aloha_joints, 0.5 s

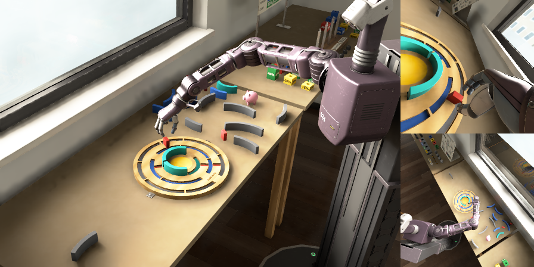R joints 71 65 -95 77 83 -28 5, 553 -375 870, 3 0 -100, 98 18 3, 28, tips 12 19 104, 20 60 105, 5 59 105, -8 33 55, -17 31 50. Torso joints 695. Base. Camera 798 1035 1847, -21 -80 -56, -97 23 3
[1.238, 1.137, -1.661, 1.349, 1.446, -0.488, 0.092, 0.35, 0.012, 0.019, 0.104, 0.020, 0.060, 0.105, 0.005, 0.059, 0.105, -0.008, 0.033, 0.055, -0.017, 0.031, 0.050, 0.695, 0.000, 0.000, 0.000]

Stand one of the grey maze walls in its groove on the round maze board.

[1.198, 1.389, -1.641, 1.494, 1.196, -0.511, 0.499, 0.36, 0.013, 0.019, 0.104, 0.020, 0.060, 0.105, 0.005, 0.060, 0.105, -0.009, 0.033, 0.055, -0.018, 0.033, 0.050, 0.695, 0.000, 0.000, 0.000]
